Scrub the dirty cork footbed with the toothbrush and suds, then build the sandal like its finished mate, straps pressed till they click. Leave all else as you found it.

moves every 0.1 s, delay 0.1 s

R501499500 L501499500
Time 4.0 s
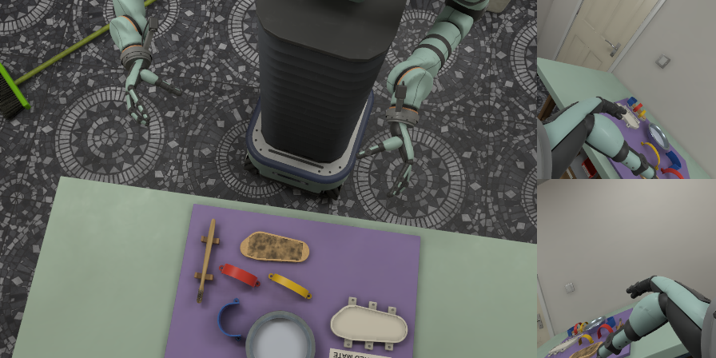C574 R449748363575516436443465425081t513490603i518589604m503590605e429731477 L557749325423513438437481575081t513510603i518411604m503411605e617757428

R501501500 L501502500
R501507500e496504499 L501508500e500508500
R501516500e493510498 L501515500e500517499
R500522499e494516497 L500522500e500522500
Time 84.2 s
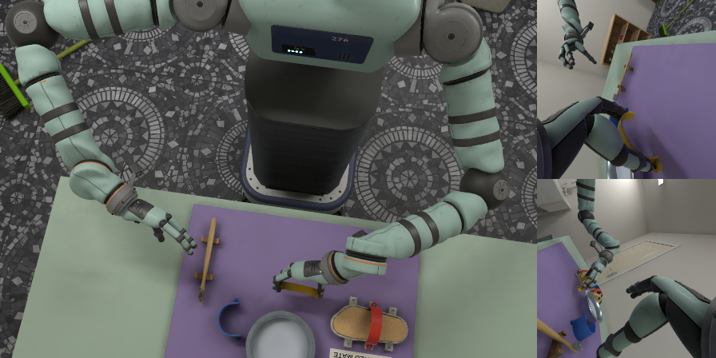C574 R458752292542571443572436473081t513489603i518589604m504590606e398706384 L521772270496591459600502495074t512503604i518415605m503417605e610744317

L517488490499468500500
L517491490499467500500
L517492489500467500500
L518495489500467500500
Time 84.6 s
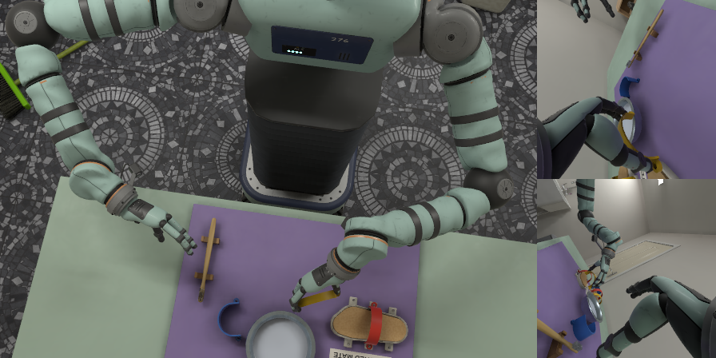C574 R458752292542571443572436473081t513489603i518589604m504590606e398706384 L529769265516591461590502543074t512503604i518415605m503417605e610745317

L518497489500467500500
L518500489500468500500
L518502489500468500500
L518503489500467500500
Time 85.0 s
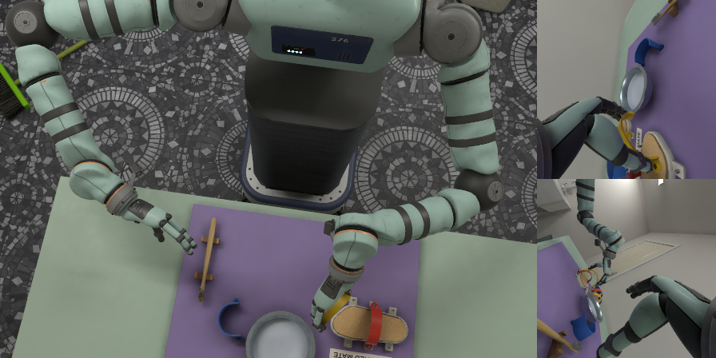C574 R458752292542571443572436473081t513489603i518589604m504590606e398706384 L538769260532591474559503580074t512503604i518415605m503417605e605746316

L517505489500467499500
L516508490500470499500
L515511492500475499500
L510514495500483499500
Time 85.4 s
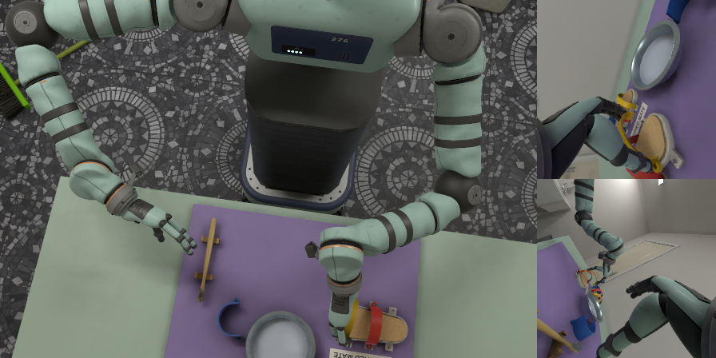C574 R458752292542571443572436473081t513489603i518589604m504590606e398706384 L545772255541591490519503598074t512503604i518415605m503417605e596750317

L505516499500492500500
L503510501500497500500
hold
hold
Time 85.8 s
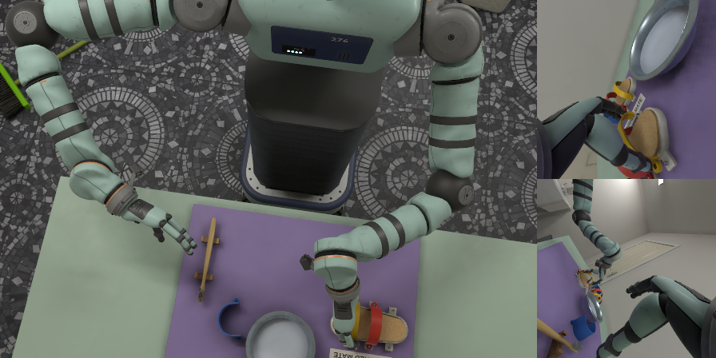C574 R458752292542571443572436473081t513489603i518589604m504590606e398706384 L546777255542591493511502599074t512503604i518415605m503417605e594751318

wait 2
L501500501
L501502501500501502500
L501503501500501503500
L501503501
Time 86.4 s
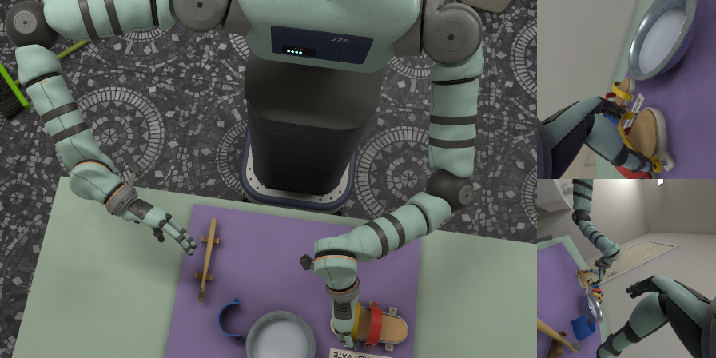C574 R458752292542571443572436473081t513489603i518589604m504590606e398706384 L546778255540591493512502599074t512503604i518415605m503417605e595752318

L501503500
L501503501
L500502501
L500501501
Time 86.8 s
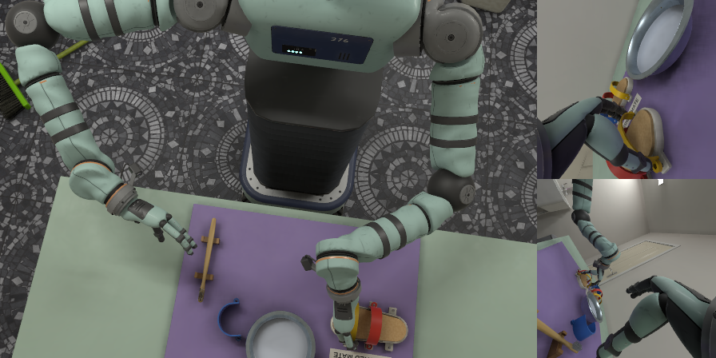C574 R458752292542571443572436473081t513489603i518589604m504590606e398706384 L546780254539592493512503599074t512503604i518415605m503417605e595752318

hold
hold
hold
L501499501t502469498i499522501m501509500
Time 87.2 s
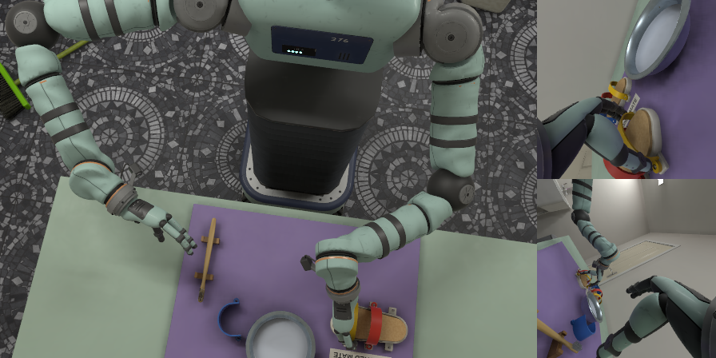C574 R458752292542571443572436473081t513489603i518589604m504590606e398706384 L546780254539592493512503599074t512503604i518415605m503417605e595752318

L501501501t503453492i499533499m501515500
L501503501t504448489i499536498m501517500
L501505501i499536498
L502507501t505449488i499538497m502510499
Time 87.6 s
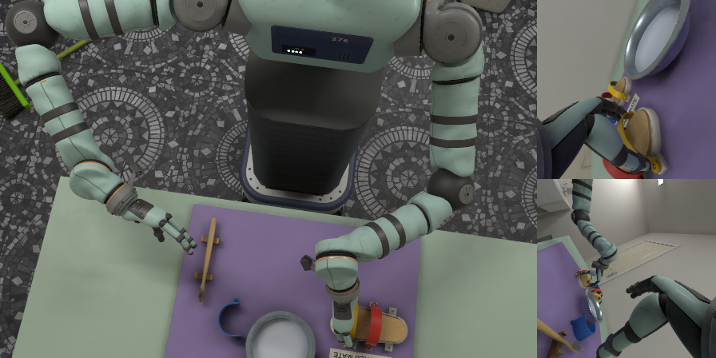C574 R458752292542571443572436473081t513489603i518589604m504590606e398706384 L545781255539592493511503599069t511501604i518415605m502424606e595752318

L502509500m502506499
L502511500i498539498m502505500
L502513500i499538498m502508499
L503514499
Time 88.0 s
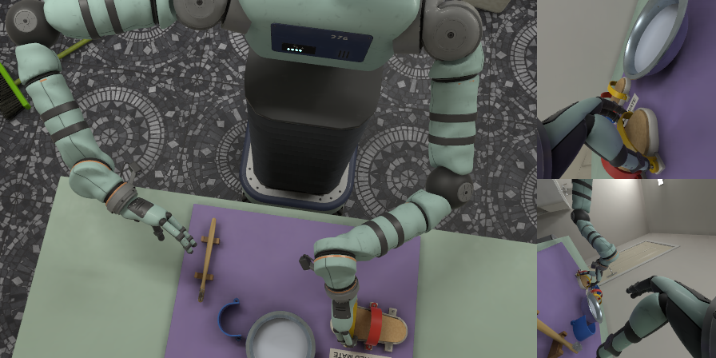C574 R458752293542570443572436473081t513489603i518589604m504590606e398707384 L545781255539592493511504599068t509500604i517414604m501425606e594752319

hold
hold
L504514499
L504515499
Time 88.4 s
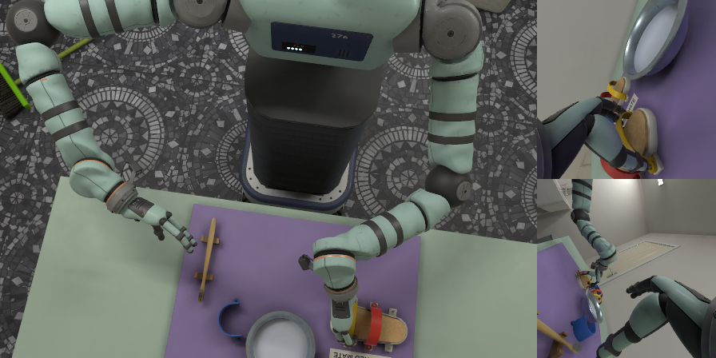C574 R458752293542570443572436473081t513489603i518589604m504590606e398707383 L545782255539592493510504599068t508500604i518414604m501426605e594753319

L503517499
L503518499
L504519499502502500500
L504519499
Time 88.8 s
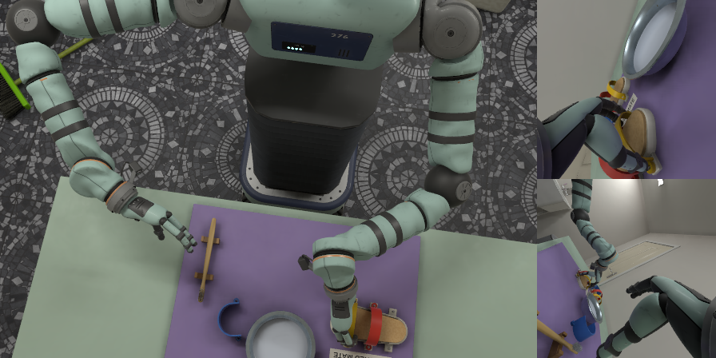C574 R458752293542570443572436473081t513489603i518589604m504590606e398707383 L545782255539592492510504599068t507500604i518413604m500426605e594753319

R501501496 L501501497500500500500
hold
hold
hold
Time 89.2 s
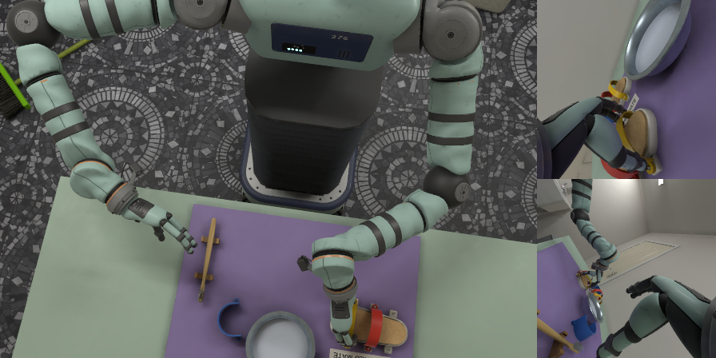C574 R458752292542571443572436473081t513489603i518589604m504590606e398707383 L545781254539592492509505600066t506499604i519414604m502428605e594753319

L501505500501501500500
L501505499
Lt506464496i498527502m501503500
L502503500502501500500t502489501i499508502m500501500
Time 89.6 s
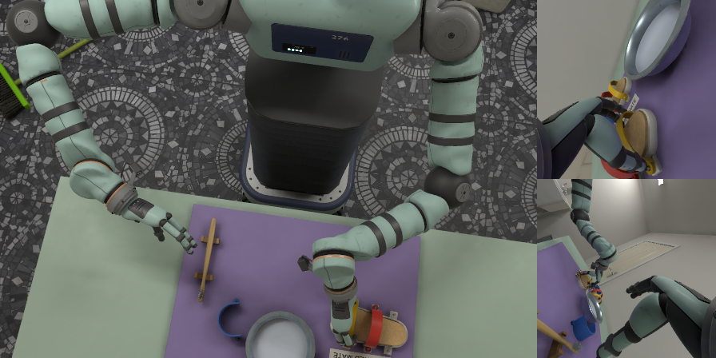C574 R458752292542571443572436473081t513489603i518589604m504590606e398707384 L545781254539592492509505599066t506499604i519414604m502428605e594753319

L503501500t500501500i500499500m500499500
L503500500502502500500t500501500i500499500
L503498501t500501500i500498500m501498500
Li500498500m501497500
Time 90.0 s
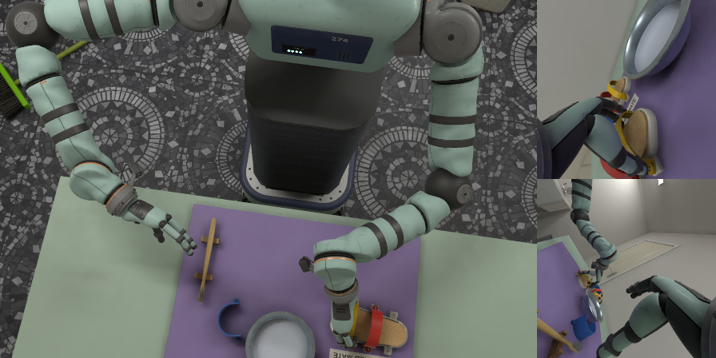C574 R458752292542571443572436473081t513489603i518589604m504590606e398706384 L545782254539592493511503599071t506503603i519412604m501427605e595753319

Lt501504500i500496499m501491500
Lt504507499i499498499m501481499
L501499501501501500500t505507499i499500500m502482499
L501499500502504503500t505504500i499502501m501492500
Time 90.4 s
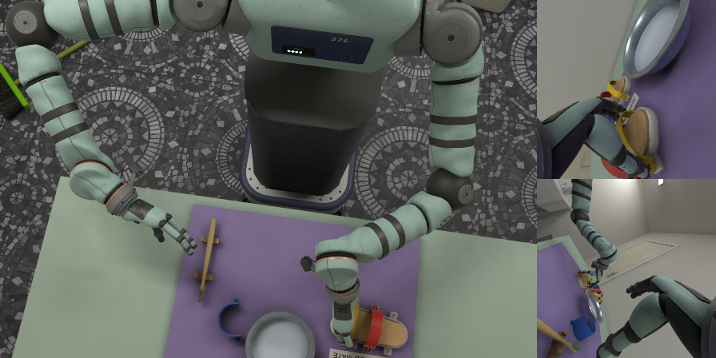C574 R458752292542571443572436473081t513489603i518589604m504590606e398706384 L546781254539592493512502599081t508508603i519409603m502413605e595753319

L502500499502506505500m501500500
L503500499502507506500m500503501
L502500499502507506500m500502500
L501499499
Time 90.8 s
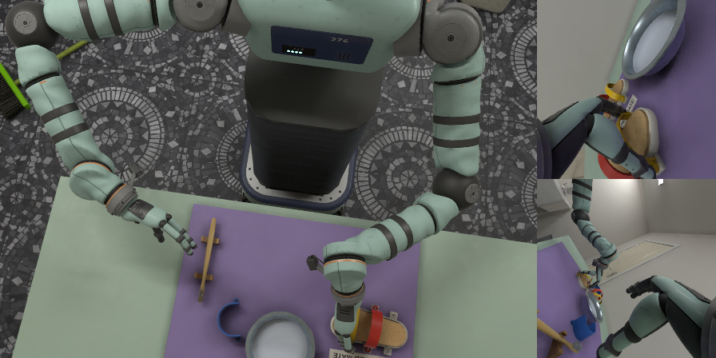C574 R458752292542571443572436473081t513489603i518589604m504590606e398706384 L546782253532595493520500598081t512511603i518410604m503410605e600752319

hold
L501499501500501500500
hold
hold
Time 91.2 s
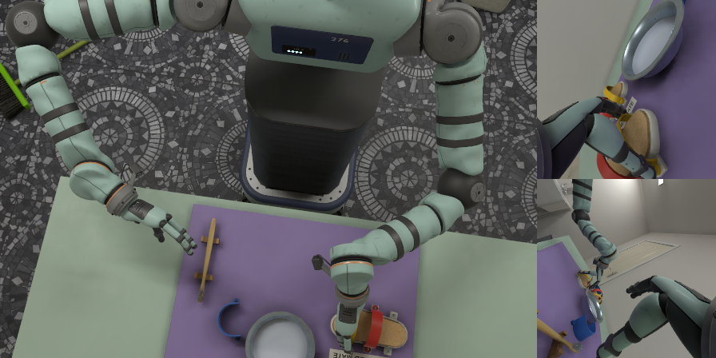C574 R458752292542571443572436473081t513489603i518589604m504590606e398706384 L546782253530595493523500597081t512511603i518410604m503410605e600752319

Lt500497501i500501500m500501500
L501498501t500491501i499505501m500505500
L500497501500501500500t500496501i500506501m500505500
Lt500496500i500508500m500505500
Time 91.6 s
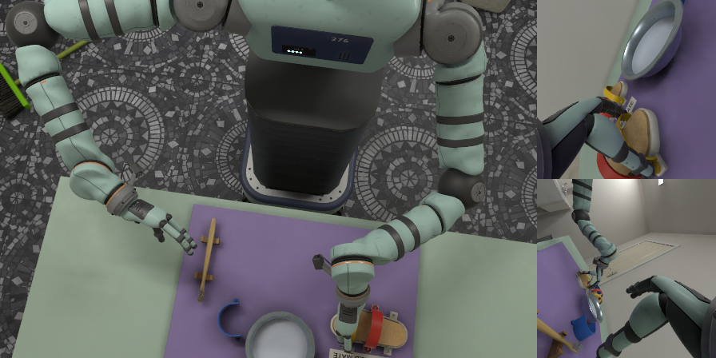C574 R458752292542571443572436473081t513489603i518589604m504590606e398706384 L546782253530595493524500597080t512506604i518414605m503414605e600752319

Lt501496501i500503501m500501500
Lt501487503i500505502m500502501
Lt501480503i499510503m500503501
Lt500474502i499516503m500507501
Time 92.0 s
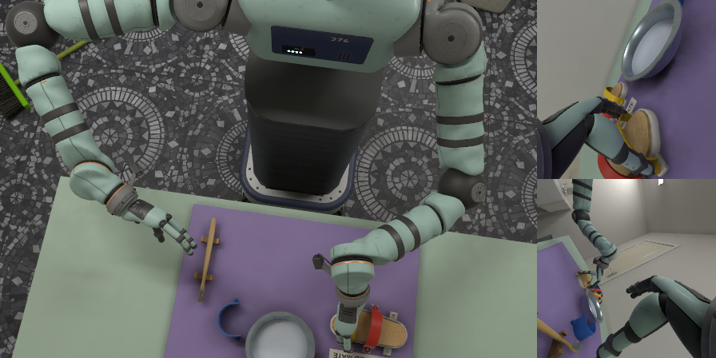C574 R458752292542571443572436473081t513489603i518589604m504590606e398706384 L546782253530595493524500597078t513505605i518414605m503414605e600752319

L501500501t501460498i499527502m500514500
L501502501t502449492i499535499m500518499
L502504501t503449492i499536499
L502506501
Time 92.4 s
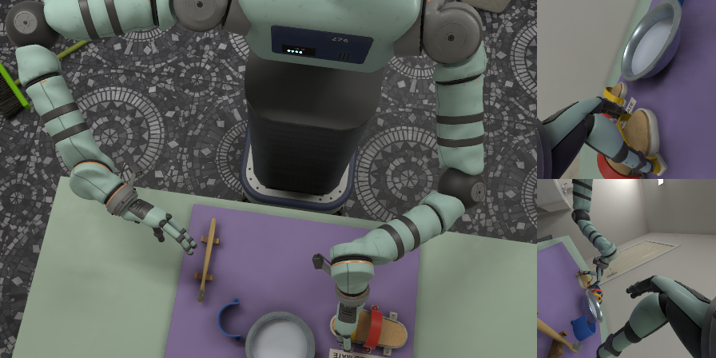C574 R458752292542571443572436473081t513489603i518589604m504590606e398706384 L545782253530595492524500597076t512503605i517415605m503415605e600752319

L503508501
L503510500
L504512500
L504514500
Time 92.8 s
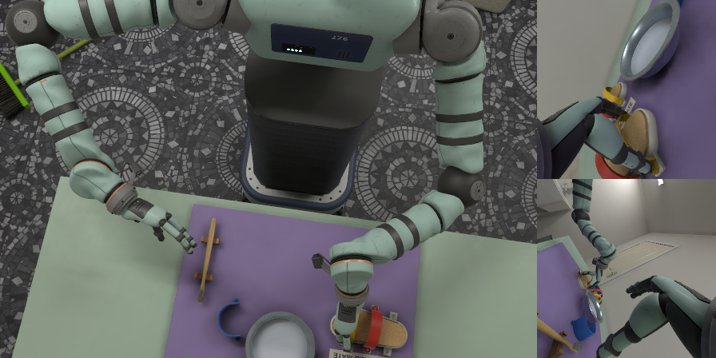C574 R458752293542571443572436473081t513489603i518589604m504590606e398707384 L545783253530595492524501597076t510504605i516416605m502415605e600752319

hold
hold
hold
R502501494504501497500t500503501i500498501m500497500 L504509500t502473501i500518502m501509501
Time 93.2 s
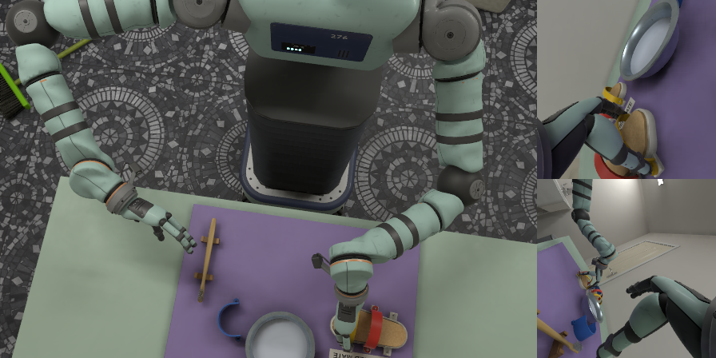C574 R458752293542571443572436473081t513489603i518589604m504590606e398707383 L545783253530595491524501597076t510504604i516416605m502415605e600752319

R502504489509502494500 L503505500t500499500i500499500m500500501
R503507483514503490500 L503502500t500501500m500499500
R504509478519504487500 L503500501t500501500i500499500m500499500
R506512474524505485500 L502497502t500501500i500499500m500498500
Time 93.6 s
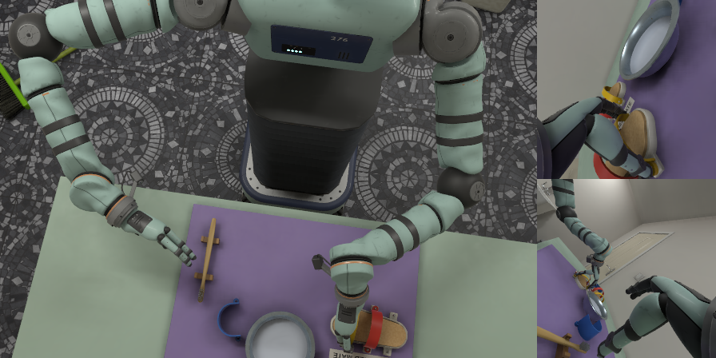C574 R459756285551574456560433457081t513492604i518587605m504587606e400709376 L546783253530595493524500597081t510508604i516413605m502414605e600752319

R507513471527506484500 L502496502i500498500m500497500
R509514469528507484500 L501496502t500501500i500498500m500497500
R512514469529508485500 L500496501
R514513469529509486500 L499489501
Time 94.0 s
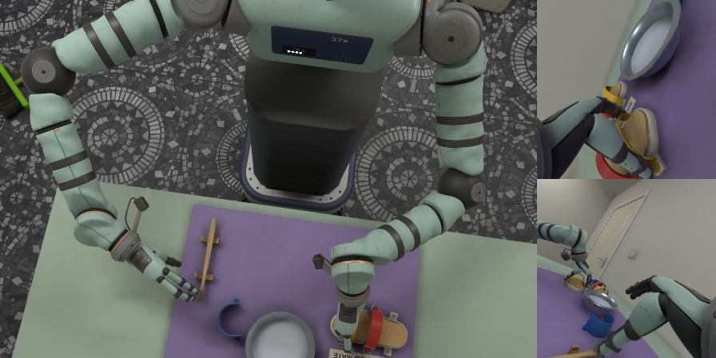C574 R462762274565573479542443429081t513492604i518587605m504587606e405711363 L546782253530595493524500597081t510509604i516411604m502411605e601752319

R516512468529510487500 L497479502t502501500i501499500m501500500e497491494
R518511469529511488500 L494466503t502501500e494486491
R519511471528511489500 L495457504500502501500t502501500i501500500m501500500
R523515479522509492500 L505453509496508504500m501500500
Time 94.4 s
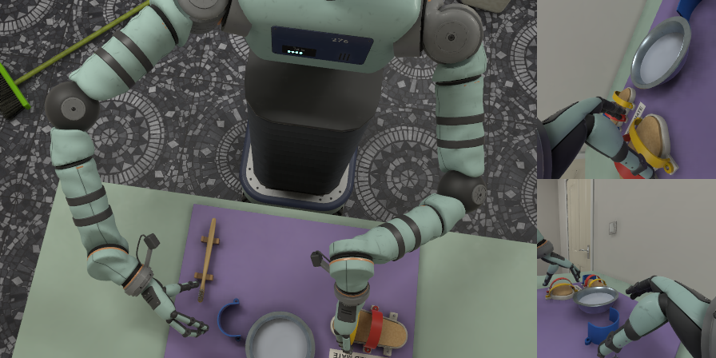C574 R470768259579562502519479404081t513492604i518587605m504587606e421711343 L543769254529595492525500597081t512510604i517410604m503410605e599747316

R526520488514506495500 L518454513491515507500t501501500
R522518495506503498500 L529462516489520510500
R515514500502502500500 L534471517488522510500
R508507502 L529479515489519508500
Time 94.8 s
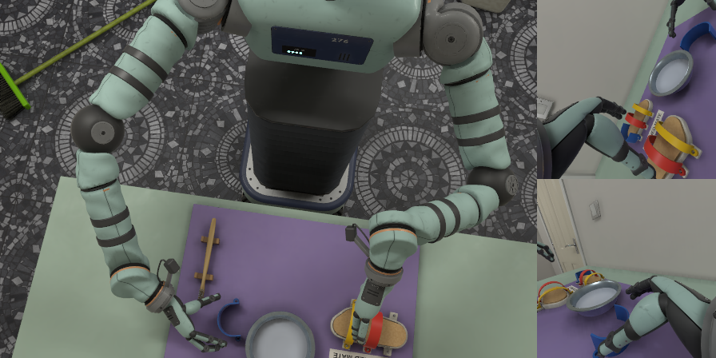C574 R479776256582557506513491401081t513492604i518587605m504587606e428716338 L553753259512595471549519585081t512510603i517411604m503410605e620746322

L519486510493513506500
L509493505497507503500
hold
hold
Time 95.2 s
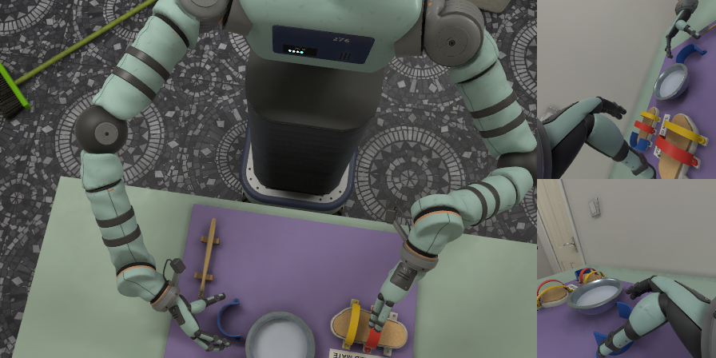C574 R479777256582557505512491401081t513492604i518587605m504587606e429717338 L558749261502593464558528576081t512510603i517411604m503410605e629746328

hold
hold
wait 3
R501499502
hold
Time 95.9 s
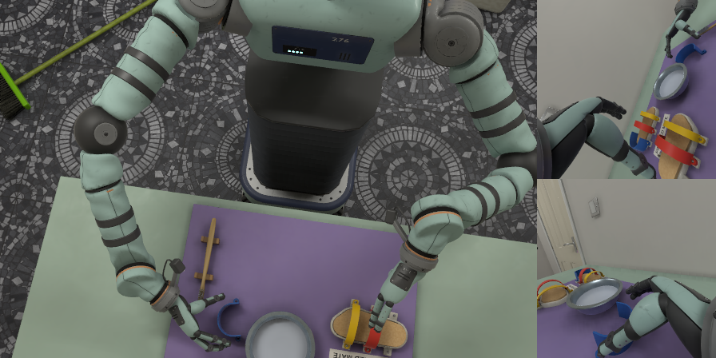C574 R479777256582558505512491401081t513492604i518587605m504587606e429717338 L558749261503593464558528576081t512510603i517411604m503410605e629746328

hold
R505504502500499500500
R510510502
R511512502
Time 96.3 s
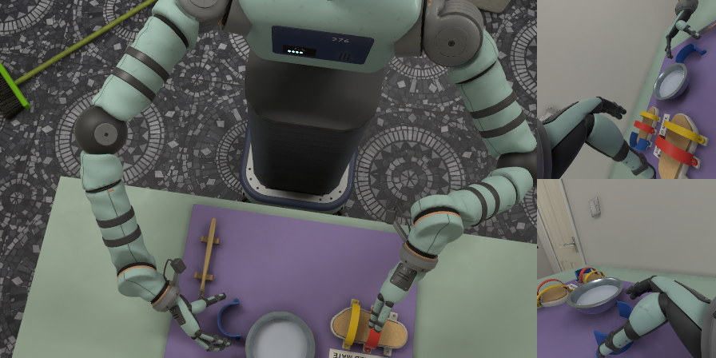C574 R481778256582558506513491401081t513492604i518587605m504587606e430719337 L558749261503593464558528576081t512510603i517411604m503410605e629746328

R511511502
R506506502
L499498502
hold
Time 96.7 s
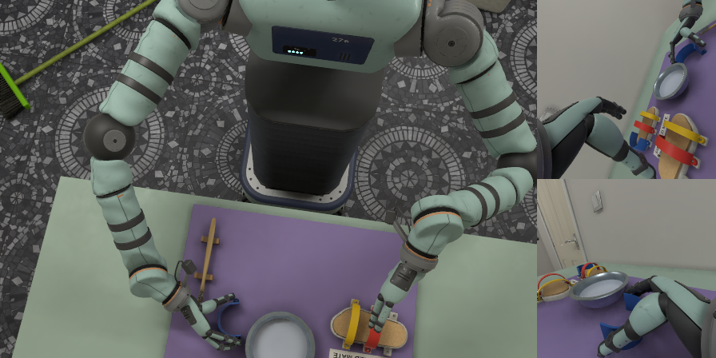C574 R484783256582557506513491401081t513492604i518587605m504587606e431721336 L558749261503593464558528577081t512510603i517411604m503410605e629746328

hold
Rt500504500i500497500m500499499
Rt500506500i500495500m500496499
Rt500506500i500495500m500496500
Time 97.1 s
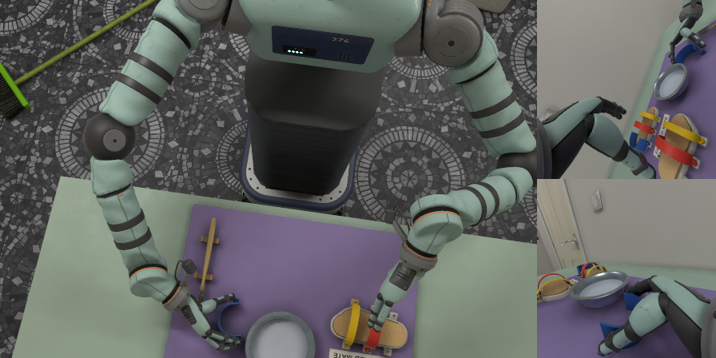C574 R484783256582557506513491401076t513496604i518583605m504585605e431721336 L558749261503593464558528576081t512510603i517411604m503410605e629746328

Rt500505500i500495500m500495500
Rt500505500i500495500m500495500
Rt500506500i500495500m500495500
Rt500501500i500501500m500495500
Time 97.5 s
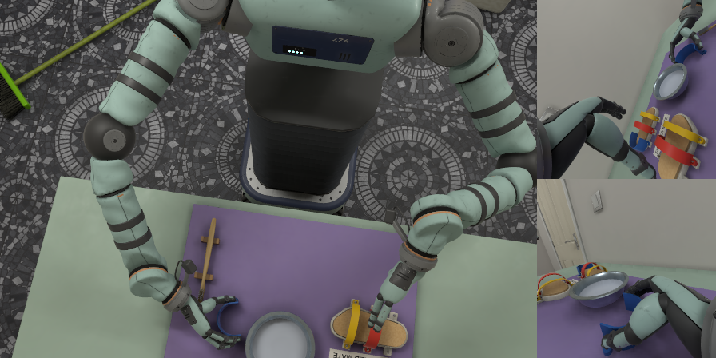C574 R484783256582557506513491401066t513500604i518579605m504579605e431721336 L558749261503593464558528576081t512510603i517411604m503410605e629746328

Ri500501500m500495500
Rt500505500i500496500m500499500
Rt500513501i499491501m500498500
Rt500519500i499488501m500496500
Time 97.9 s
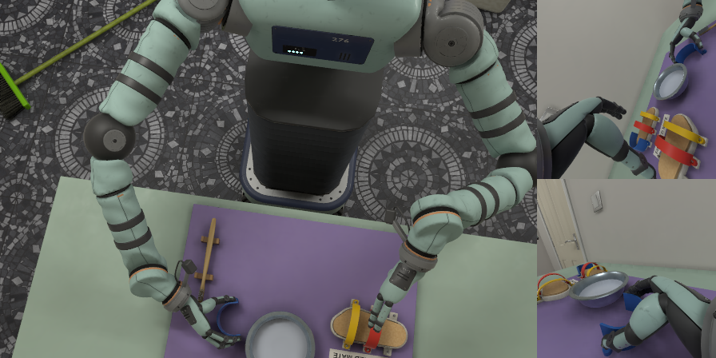C574 R484783256582557506513491401065t513501604i518579605m504578605e431721336 L558749261503593464558528576081t512510603i517411604m503410605e629746328

Rt501520500i500488501m500494500
hold
hold
R501489501
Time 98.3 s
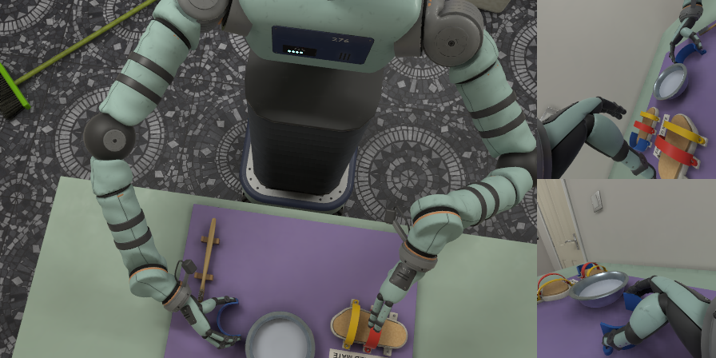C574 R484783256582557506513491401064t513502605i518579605m504578605e431721336 L558749261503593464558528576081t512510603i517411604m503410605e629746328

R501477502
R504463505499498500500
R506451507500496500500
R508445508500494500500
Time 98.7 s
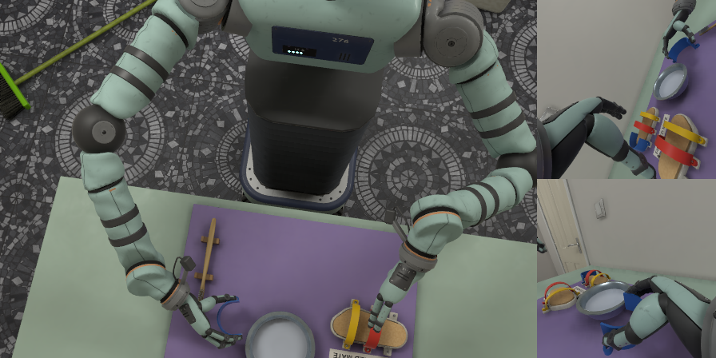C574 R486768257581558508516491402064t513502605i518579605m504578605e428710338 L558749261503593464558528576081t512510603i517411604m503410605e629746328

R511443510500493500500
R517445515500489500500
R524451520500484500500
R533464527500479500500
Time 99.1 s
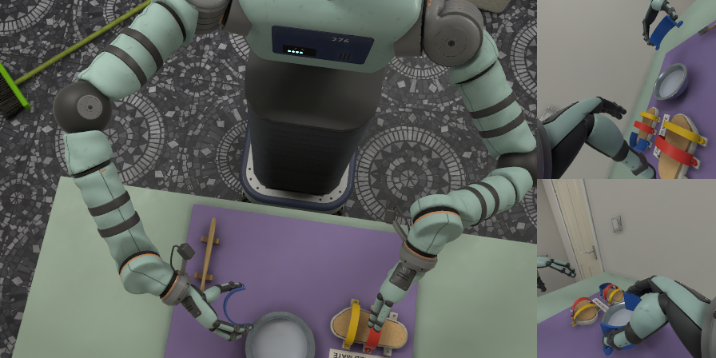C574 R493745264579558520531490406064t513502605i518579605m504578605e428693339 L558749262503593464558528576081t512510603i517411604m503410605e629746328

R540477533500475500500
R543491535501472500500e526496485
R544505536501472500500e530505481
R539523532500475500500e529519480
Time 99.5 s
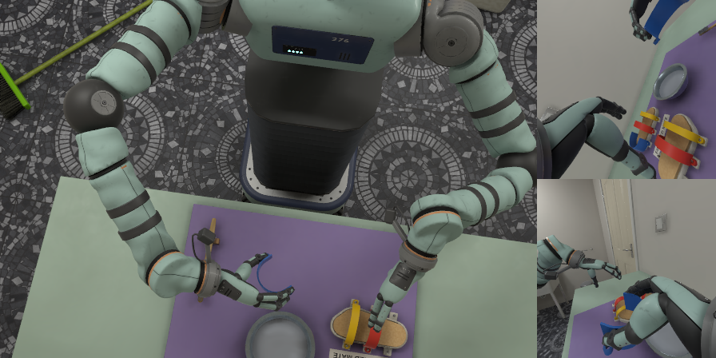C574 R510741279565558549565491425064t513502605i518579605m504578605e438689334 L558749261503593464558528577081t512510603i517411604m503410605e629746327

R532537526500480500500e527528482
R522548519500486499500e524537484
R513553513500491499500
R508551509500494500500
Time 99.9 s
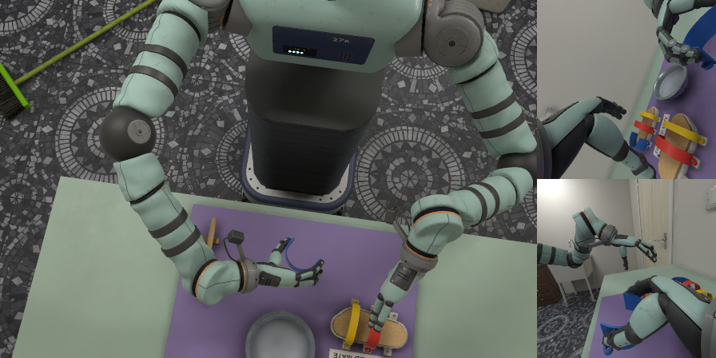C574 R520759287553558562580491441064t513502605i518579605m504578605e446699329 L558749261503593464558528577081t512510603i517411604m503410605e629746327

R506546507500496500500
R504535505
R502523503
R500511502499500501500
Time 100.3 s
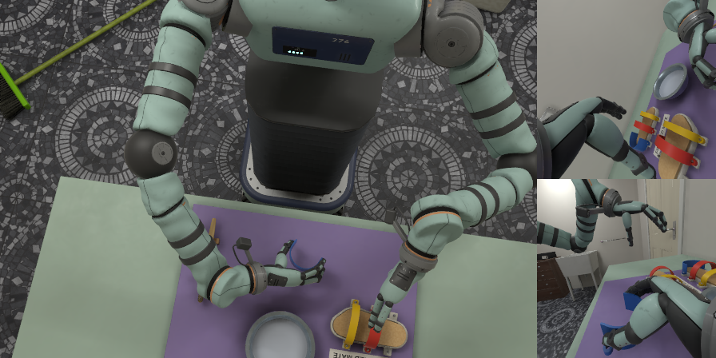C574 R523778289550557565583491445064t513502605i518579605m504578605e453716326 L558749261503593464558528576081t512510603i517411604m503410605e629746327

hold
hold
R499498501500500500500
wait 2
R500503501
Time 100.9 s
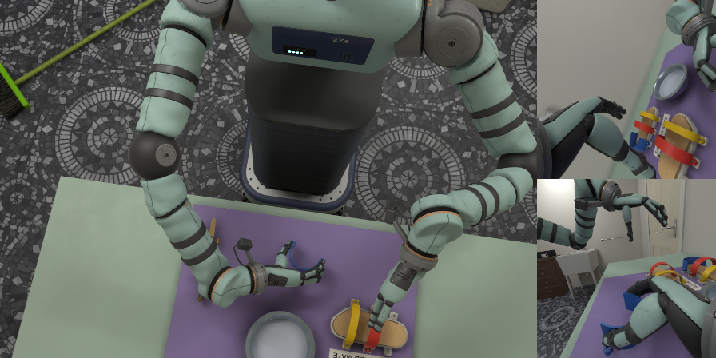C574 R522779289549558565583491445064t513502605i518579605m504578605e453717326 L558749261503593464558528576081t512510603i517411604m503410605e629746327

R499507500
R499507501
R499506501500501501500
hold
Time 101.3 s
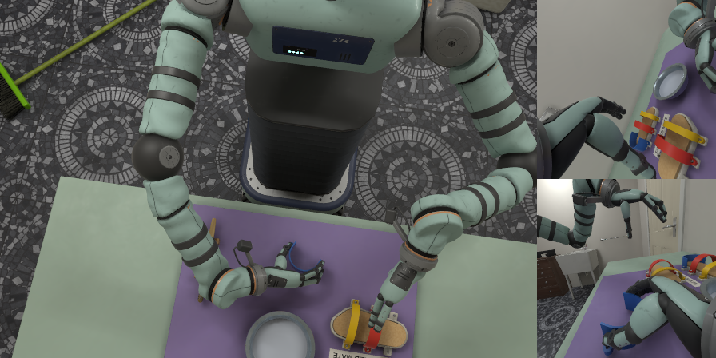C574 R522782289549558565583492445064t513502605i518579605m504578605e454720326 L558749261503593464558528576081t512510603i517411604m503410605e629746327

hold
hold
Rt500509500i499494500m500497500
Rt501500500i500500501m500499500
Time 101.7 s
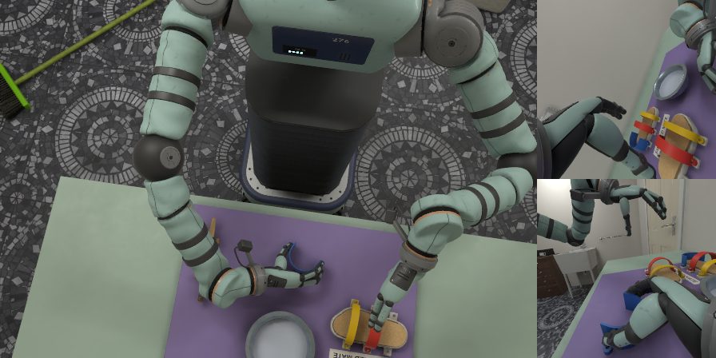C574 R522783289549558565583492444064t513502605i518579605m504578605e454720326 L558749261503593464558528576081t512510603i517411604m503410605e629746327

Rt500499500i500501500m500501500
Rt500499500i500501500m500502500
Rt500498500i500502500m500503500
Rt500498500i500503500m500503500
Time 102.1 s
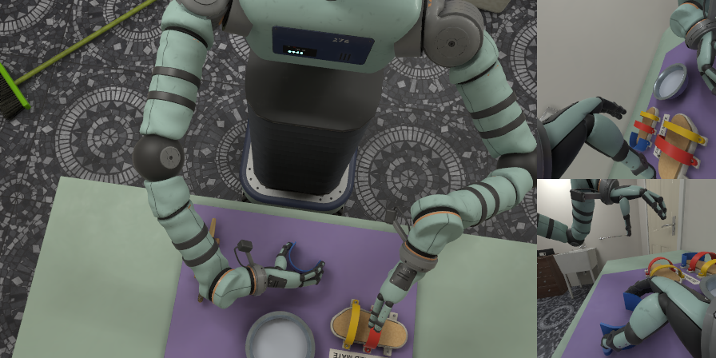C574 R522783289549558565583492444068t513500604i518581605m504580605e454720326 L558749261503593464558528576081t512510603i517411604m503410605e629746327

Rt500493500i500506500m500507500
hold
hold
Rm500501500
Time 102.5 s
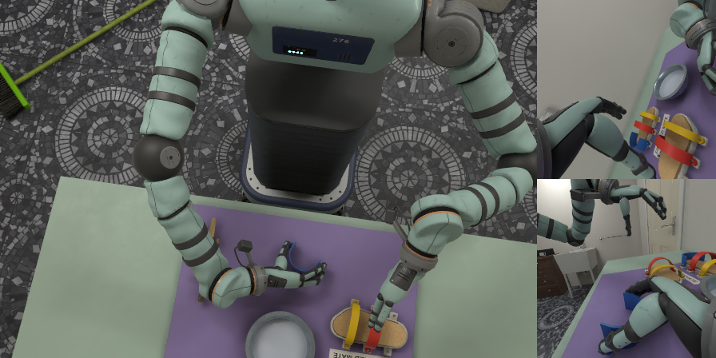C574 R522783289549558565583492444081t513493604i518587605m504587605e454720326 L558749261503593464558528576081t512510603i517411604m503410605e629746327

hold
hold
R497493498 L496500505499505499500t500497501i500504501m500501500
R493486493 L491503511498512497500t500491503i500508503m500503501
R490478489 L486505517498520496500t500497501i500503501m500501500
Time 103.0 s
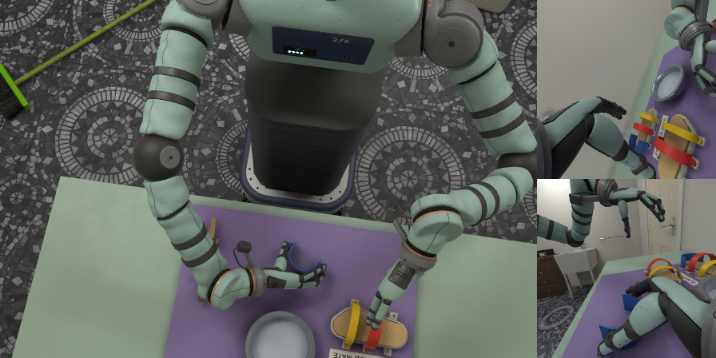C574 R521780287549558565583492444081t513492604i518587605m504587605e454719326 L556750263502593463565527571081t512507604i517414605m503411605e630746328

R487471487499500500500 L482507521497526494500t500501500i500499500m500502500
R481466488495501500500 L479509525496531493500
R474464491490502500500 L476510527497534493500
R465467500482504501500 L475510528497535493500
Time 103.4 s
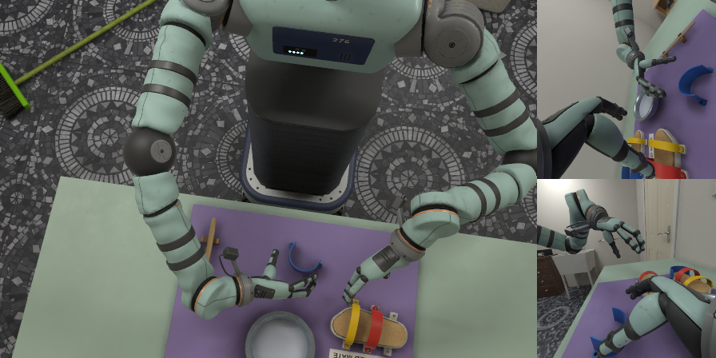C574 R515769282550562561582489444081t513492604i518587605m504587605e452713326 L549754272495591459589523540081t512508604i517413605m503413605e632746330

R459472508475506502500 L475510528496535492500e493501495
R461476511475506502500 L475510528496535492500e488502492
R467480511478505502500 L475510528497535492500e485500489
R476486508484503501500 L476511526497534493500
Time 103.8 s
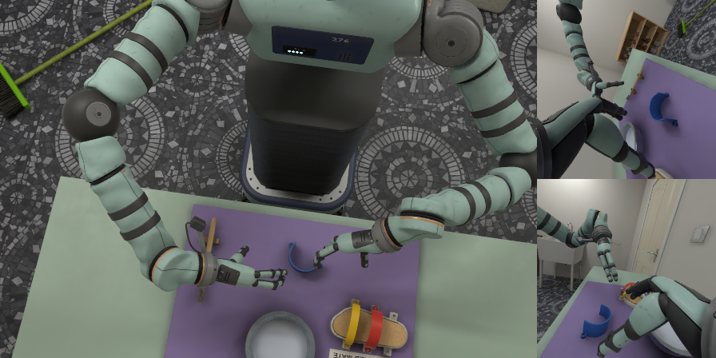C574 R497758284551581528577470444081t513492604i518587605m504587605e426696340 L536760285483590460598510482081t512508604i517413605m503413605e628745326

R484491505489502501500 L477513524497533493500
R492495503 L479521517498528494500
R498497501499500500500 L482528509498521495500
L488526503499511497500
